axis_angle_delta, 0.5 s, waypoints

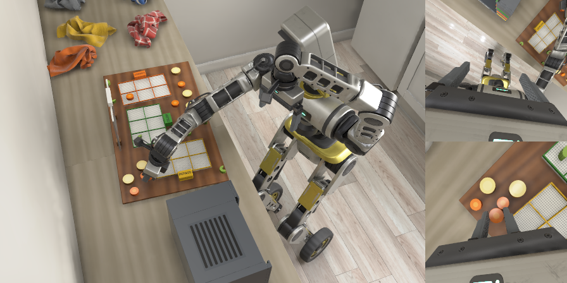R 616 -215 65, 23 -34 -91, -83 -56 0, 31. L 330 89 429, 0 0 -100, 0 -100 0, 110. Base. Camera 997 606 1330, -40 -48 -78, -77 64 0

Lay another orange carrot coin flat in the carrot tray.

right position: -9.8 -15.1 0.8; rotation: 0.01 0.02 -1.00 6.3; gripper: 2.8
left position: 0.0 -0.1 0.0; rotation: 0.97 -0.21 -0.13 0.1
base: 0.0 0.0 0.0
